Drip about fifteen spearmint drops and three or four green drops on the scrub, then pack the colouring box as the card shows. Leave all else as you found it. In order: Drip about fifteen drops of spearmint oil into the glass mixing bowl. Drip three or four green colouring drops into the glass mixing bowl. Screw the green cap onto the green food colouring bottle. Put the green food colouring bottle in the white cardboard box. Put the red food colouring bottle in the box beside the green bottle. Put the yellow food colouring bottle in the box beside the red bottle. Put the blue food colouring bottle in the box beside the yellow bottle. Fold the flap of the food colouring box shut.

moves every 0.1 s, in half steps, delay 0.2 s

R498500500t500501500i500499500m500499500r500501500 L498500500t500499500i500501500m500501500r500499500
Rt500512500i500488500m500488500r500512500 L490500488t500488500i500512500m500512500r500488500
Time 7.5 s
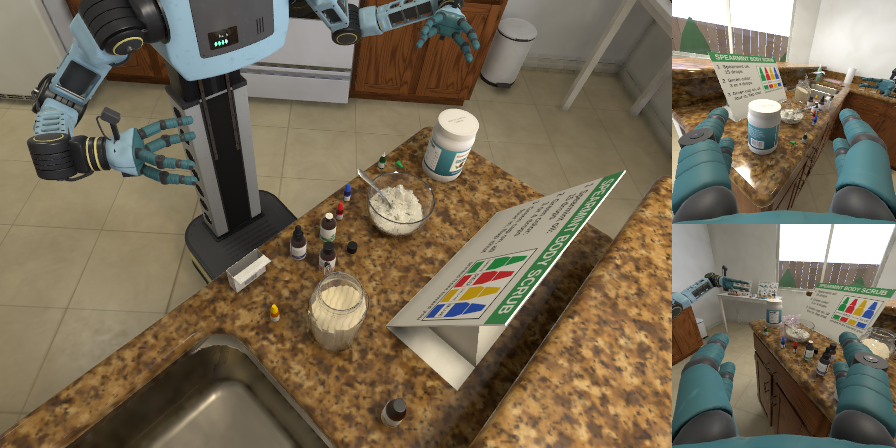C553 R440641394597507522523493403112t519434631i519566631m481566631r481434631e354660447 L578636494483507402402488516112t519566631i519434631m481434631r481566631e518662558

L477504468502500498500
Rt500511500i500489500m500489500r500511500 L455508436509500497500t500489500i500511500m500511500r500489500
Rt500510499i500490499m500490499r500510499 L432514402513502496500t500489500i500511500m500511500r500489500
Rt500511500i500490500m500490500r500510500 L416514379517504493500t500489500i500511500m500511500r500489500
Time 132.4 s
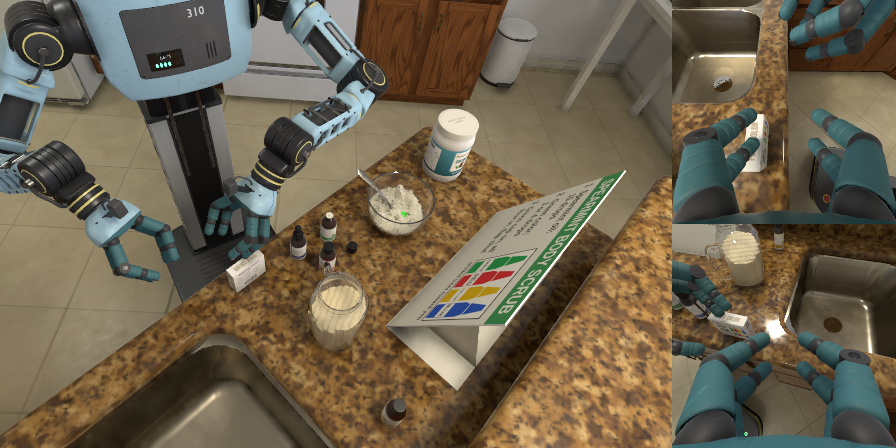C553 R434661344567564462451500413028t519478631i519522631m481522631r481478631e339662400 L461665363451571449428500569056t519536631i519464631m481464631r481536631e525642456

L619442567493446505500
L639462579493438505500
L645474584491436505500e553472640
L633480578493442503500e543464634
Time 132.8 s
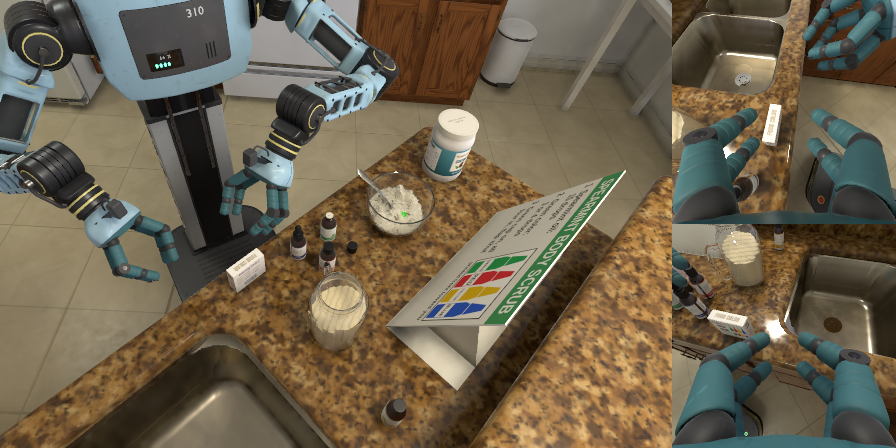C553 R434661344567564462451500413028t519478631i519522631m481522631r481478631e339662400 L475653370462568437414500552056t519536631i519464631m481464631r481536631e534639470

L617484569494454501500
L591486553496468501500
L565488539498480500500
L539492524
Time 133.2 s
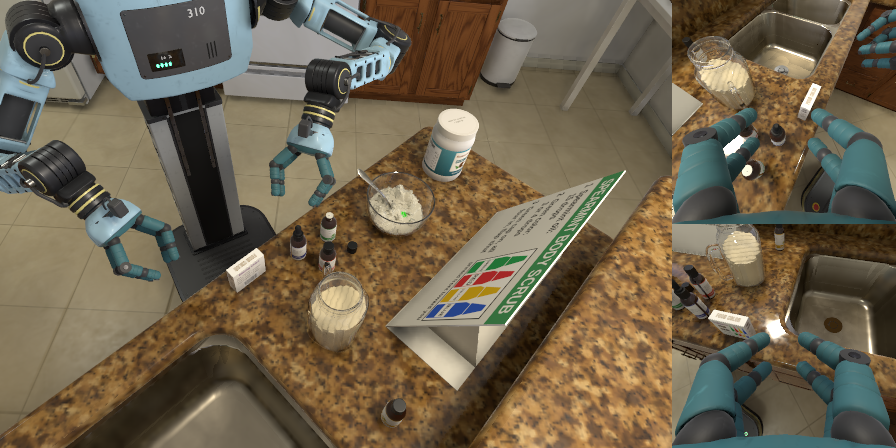C553 R434661344567564462451500413028t519478631i519522631m481522631r481478631e339662400 L496650381482565426403500524056t519536631i519464631m481464631r481536631e540633490

hold
hold
hold
hold
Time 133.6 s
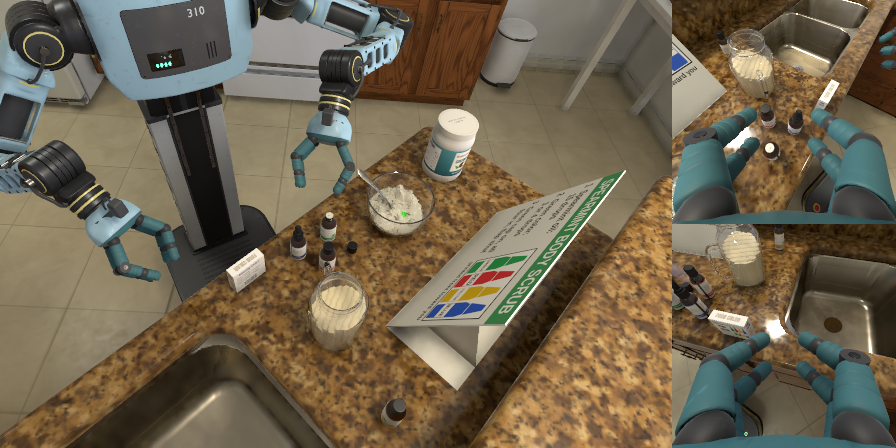C553 R434661344567564462451500413028t519478631i519522631m481522631r481478631e339662400 L503649385486564425402500518056t519536631i519464631m481464631r481536631e540630495

hold
hold
hold
hold
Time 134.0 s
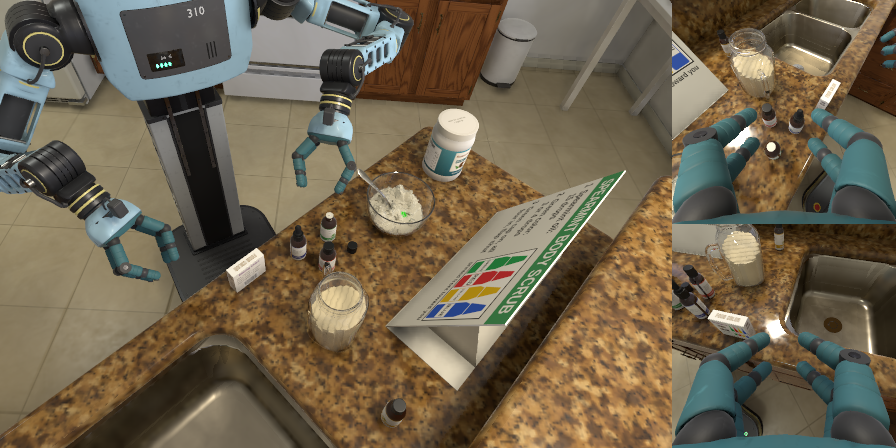C553 R434661344567564462451500413028t519478631i519522631m481522631r481478631e339662400 L503649385487564425402500518056t519536631i519464631m481464631r481536631e540630495

hold
hold
hold
hold
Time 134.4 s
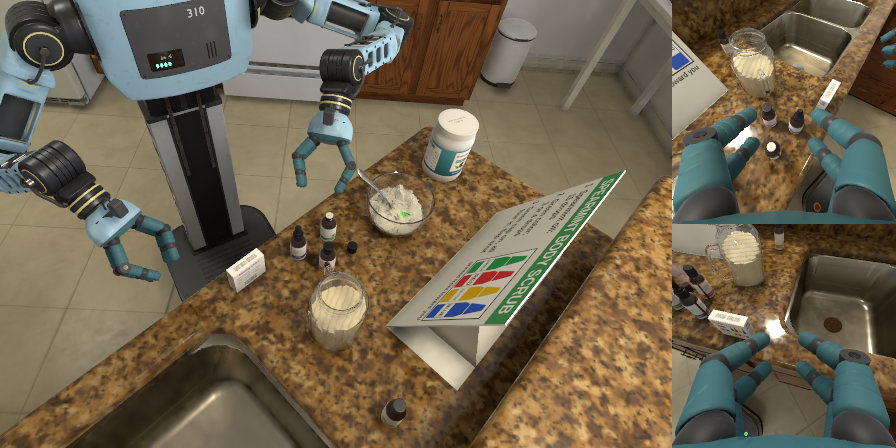C553 R434661344567564462451500413028t519478631i519522631m481522631r481478631e339662400 L503649385487564425402500518056t519536631i519464631m481464631r481536631e540630495

done
